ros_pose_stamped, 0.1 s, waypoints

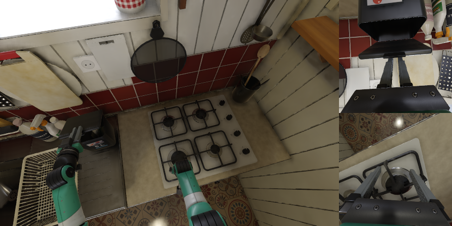R 335 -23 73, 0 0 -100, 0 100 0, 80. L 389 482 294, 76 47 -45, -53 85 0, 12. Base. Camera 261 15 924, 44 11 -89, 23 -97 0
right_pose: {position: {x: 0.3354, y: -0.0227, z: 0.0730}, orientation: {x: 0.000, y: -1.000, z: 0.000, w: 0.000}}
right_gripper: {position: 0.0800}
left_pose: {position: {x: 0.3895, y: 0.4822, z: 0.2940}, orientation: {x: -0.233, y: 0.820, z: 0.143, w: 0.503}}
left_gripper: {position: 0.0123}
base: {forward: 0.0000, left: 0.0000, turn_left: 0.000}

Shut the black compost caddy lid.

right_pose: {position: {x: 0.3355, y: -0.0230, z: 0.0729}, orientation: {x: 0.000, y: -1.000, z: 0.000, w: 0.000}}
left_pose: {position: {x: 0.3787, y: 0.4752, z: 0.2501}, orientation: {x: -0.237, y: 0.839, z: 0.135, w: 0.470}}
base: {forward: -0.0001, left: 0.0000, turn_left: 0.001}
